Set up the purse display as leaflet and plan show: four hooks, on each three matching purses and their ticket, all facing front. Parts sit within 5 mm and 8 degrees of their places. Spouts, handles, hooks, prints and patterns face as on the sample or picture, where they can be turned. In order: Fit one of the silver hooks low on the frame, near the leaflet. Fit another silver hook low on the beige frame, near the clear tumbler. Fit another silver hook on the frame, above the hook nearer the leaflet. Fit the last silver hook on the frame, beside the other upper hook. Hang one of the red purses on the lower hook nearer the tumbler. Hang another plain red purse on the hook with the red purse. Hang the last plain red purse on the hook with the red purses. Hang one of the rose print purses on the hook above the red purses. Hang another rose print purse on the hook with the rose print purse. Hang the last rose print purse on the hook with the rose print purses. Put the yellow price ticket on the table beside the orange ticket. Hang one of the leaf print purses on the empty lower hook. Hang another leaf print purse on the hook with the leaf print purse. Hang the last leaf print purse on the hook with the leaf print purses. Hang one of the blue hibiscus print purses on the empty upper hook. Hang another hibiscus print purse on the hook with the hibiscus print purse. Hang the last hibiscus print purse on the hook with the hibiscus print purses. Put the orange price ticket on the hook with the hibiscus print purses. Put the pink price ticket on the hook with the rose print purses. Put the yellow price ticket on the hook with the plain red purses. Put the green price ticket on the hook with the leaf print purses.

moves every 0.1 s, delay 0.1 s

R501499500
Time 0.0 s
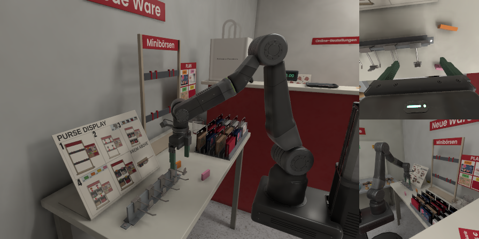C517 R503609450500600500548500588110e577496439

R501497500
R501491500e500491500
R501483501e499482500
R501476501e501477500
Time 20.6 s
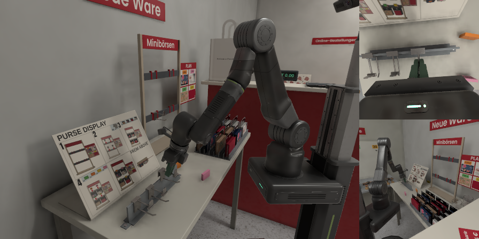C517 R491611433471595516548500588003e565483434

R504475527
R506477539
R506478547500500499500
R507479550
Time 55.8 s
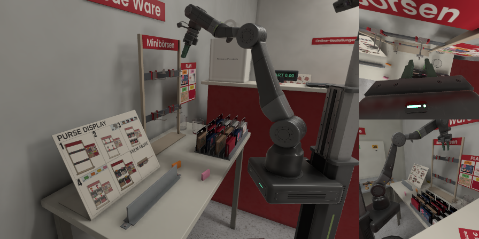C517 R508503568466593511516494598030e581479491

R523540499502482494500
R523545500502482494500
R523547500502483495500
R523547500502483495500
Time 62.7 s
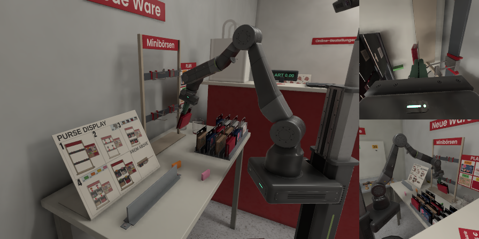C517 R506585560472595516417468545001e574482490

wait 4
R502499499
hold
R502498499
hold
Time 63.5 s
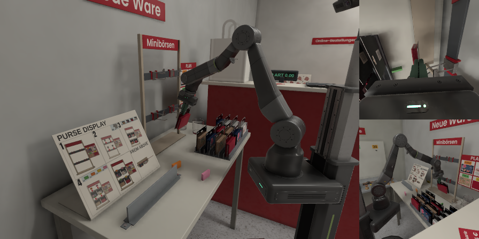C517 R506586560472595516417468545001e574482490

hold
hold
R500500500
R498500501
R495501502
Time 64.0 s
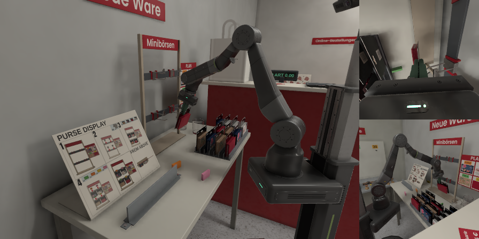C517 R506586560472595516417468545001e574482491

R493502503
R492503503
R492503503
R492504504
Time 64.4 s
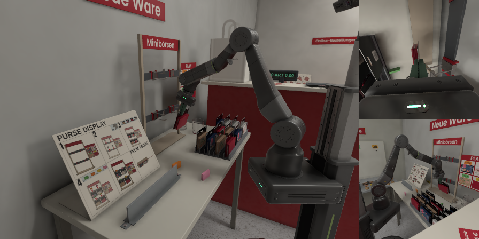C517 R502587562472595516417468545001e571484493

R493505504
R492503503
R493502503
R495502502
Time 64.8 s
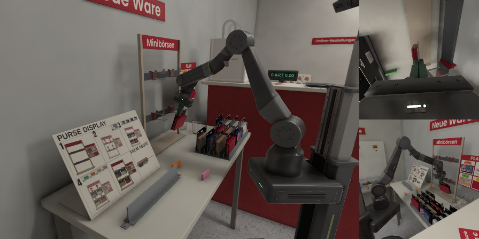C517 R498589564472595516417468545001e567487495

R497500501
R499499500
hold
hold
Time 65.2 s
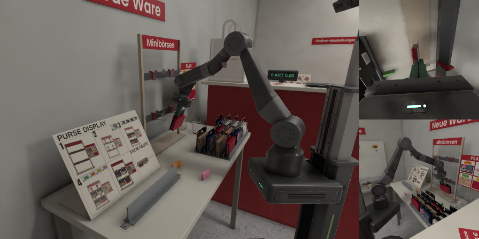C517 R497590565472595516417468545001e567487495

R501499499500500500513
hold
hold
hold
hold
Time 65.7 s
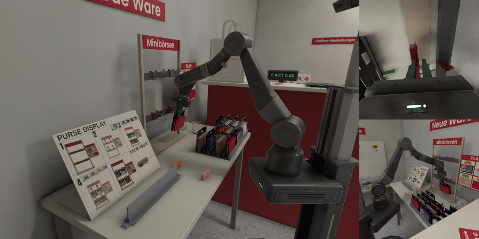C517 R497590565472595516417468545014e566487495

hold
R502495497
R502491494
R503484490
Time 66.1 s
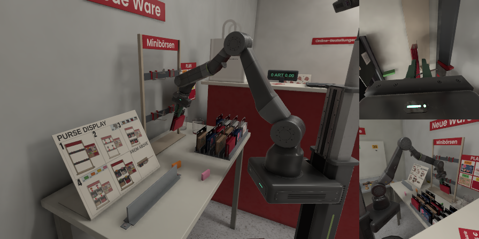C517 R497589564472595516417468545014e567486494

R505480487
R513482486
R523488488499500499516
R536498494498500497500
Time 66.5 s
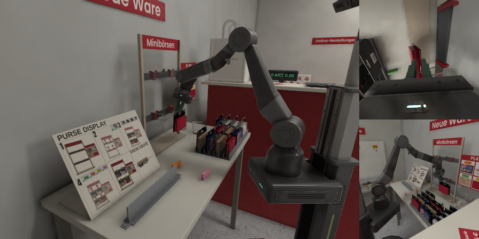C517 R501582559472595516417468545014e574481489

R546506499497500495500
R552510503496500493500
R555512505496500493500
R555512506496500493500
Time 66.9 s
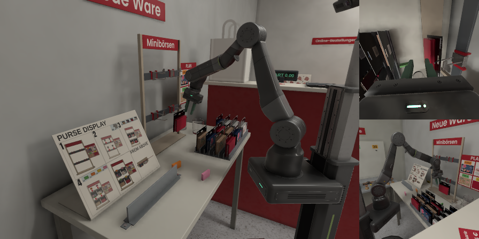C517 R521585560480597511415477547030e581479490

R555512506496500492500
R555512506497500492500
R554512506497500492500
R553512506496500492500
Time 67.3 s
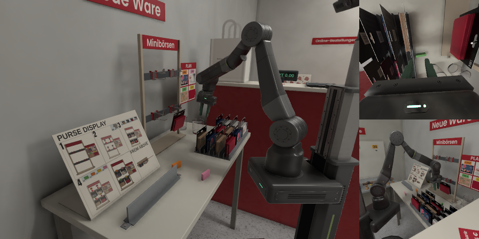C517 R545591563490599505413489548030e587478494

R549511506496500493500
R536508504497500495500
R523504502499500497500
R511502500500500498500
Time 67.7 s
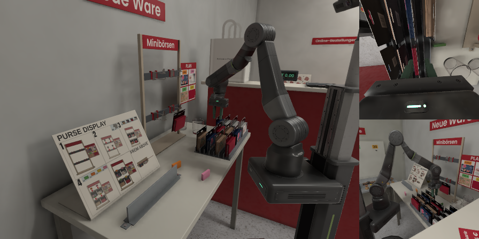C517 R563595565499600500412499548030e590478497

hold
hold
hold
hold
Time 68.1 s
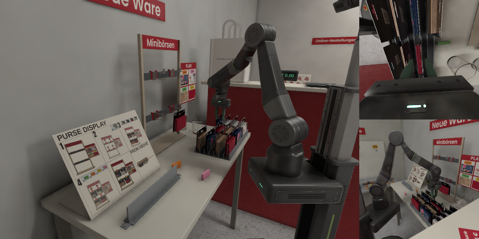C517 R565595565500600500412500548030e590478497

hold
R499500499
hold
hold
